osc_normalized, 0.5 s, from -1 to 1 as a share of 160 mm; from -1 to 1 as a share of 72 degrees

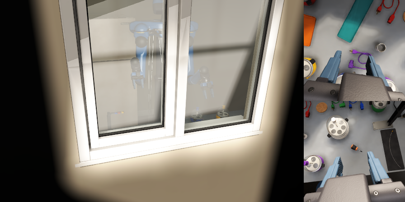R 507 -246 401, 58 13 -81, 29 -95 6, 56. L 556 333 324, 38 18 -91, 33 -94 -5, 56. Base. Camera 2462 -226 1094, -92 4 -39, 4 100 0

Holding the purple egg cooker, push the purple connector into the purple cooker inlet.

[0.000, 0.000, 0.000, 0.000, 0.000, 0.000, -0.19, -0.045, -0.007, -0.803, -0.073, 0.197, -0.030, -0.19, 0.000, 0.000, 0.000]
